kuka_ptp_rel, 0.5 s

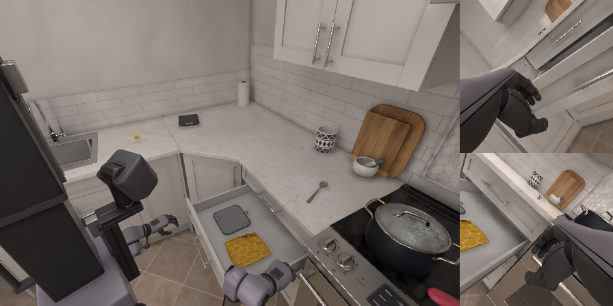R joints 26 7 137 11 -109 4, 498 -270 242, 29 3 -96, 95 10 29, 35, tips 15 22 124, 23 72 125, 5 72 125, -13 72 122, -33 72 109. L joints -41 23 140 -19 -32 38, 357 312 81, 55 2 -84, -84 -2 -55, 35, tips 15 -22 124, 23 -72 125, 5 -72 125, -13 -72 121, -34 -73 109. Torso joints 284. Base. Camera 110 -499 1052, 53 65 -53, 76 -64 -3

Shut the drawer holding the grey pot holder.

R: PTP_REL {A1 -0.35, A2 0.60, A3 0.44, A4 0.52, A5 -0.11, A6 0.46}
L: PTP_REL {A1 -0.36, A2 -0.82, A3 0.29, A4 0.31, A5 0.14, A6 -1.02}
L: GRIP(34.4)
SET_base({forward 28.8, left 20.4, turn_left -7.68})
